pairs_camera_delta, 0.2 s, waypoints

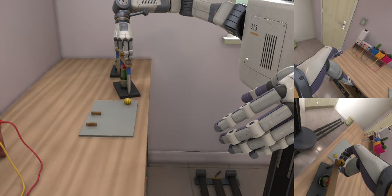R -81 -177 1171, 0 91 42, 13 42 -90, 22, tips 16 27 124, 24 65 125, 6 64 125, -10 43 56, -22 42 51. L 134 20 406, -66 38 65, 54 -36 76, 96, tips 15 12 123, 21 -106 124, 4 -106 125, -13 -107 122, -28 -104 102. Base. Camera 513, 0 -91 -42

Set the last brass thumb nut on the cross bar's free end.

R: position x=+0 y=+2 z=+1 rotation rx=+0.0 ry=+0.0 rz=+0.1 grip=-15 thumb thumb_x=+1 thumb_y=+15 thumb_z=-4 index index_x=-1 index_y=-7 index_z=-2 middle middle_x=+0 middle_y=-7 middle_z=-3 ring ring_x=+0 ring_y=-1 ring_z=+0 little little_x=+0 little_y=+0 little_z=+0 | L: position x=+0 y=+0 z=+0 | base forward=+0 left=+0 turn_left=+0.0
